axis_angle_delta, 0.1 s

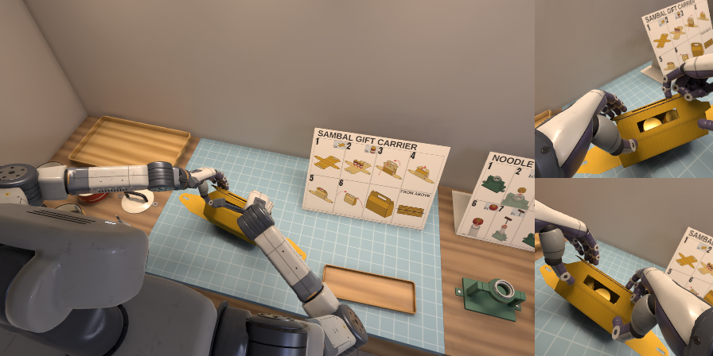R 502 -93 947, 10 29 -95, 98 -17 5, 38, tips 15 11 114, 15 83 115, 6 44 76, -10 40 66, -22 39 60. L 556 10 946, -10 -39 -91, -94 34 -5, 57, tips 15 -11 125, 21 -82 126, 4 -84 125, -13 -85 122, -28 -86 109. Base. Camera -23 -234 1836, 60 9 -80, 15 -99 0

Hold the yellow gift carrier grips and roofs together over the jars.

right position: 0.0 0.0 -0.2; rotation: 0.26 0.93 0.24 0.3; gripper: 3.8; thumb: 0.0 0.0 0.0; index: 0.0 -0.1 0.0; middle: 0.0 0.1 0.2; ring: 0.0 0.0 -0.1; little: 0.0 0.0 0.0
left position: 0.1 0.0 -0.1; gripper: 5.4; thumb: 0.0 -0.4 -0.1; index: 0.0 0.4 0.0; middle: 0.0 0.5 0.0; ring: 0.0 0.6 0.0; little: 0.0 0.6 0.0
base: 0.0 0.0 0.0
